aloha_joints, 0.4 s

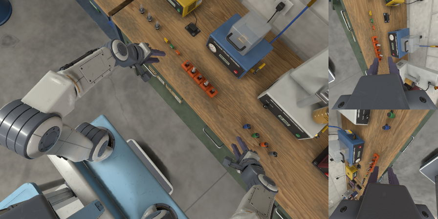R joints 14 14 129 63 35 -3, 688 -162 1160, 40 42 -81, -78 -31 -55, 24. L joints 23 -6 133 46 25 22, 665 271 1251, 62 -7 -78, 78 -10 62, 25. Torso joints 859. Camera 437 -15 1983, 15 16 -98, 76 -65 1
[0.409, -0.102, 2.320, 0.801, 0.441, 0.386, 0.31, 0.252, 0.247, 2.246, 1.095, 0.608, -0.047, 0.31, 0.859]

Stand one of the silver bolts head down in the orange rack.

[0.097, 0.108, 2.329, 0.642, -0.014, 0.227, 0.31, -0.025, 0.281, 2.193, 0.861, 0.200, 0.030, 0.31, 0.859]
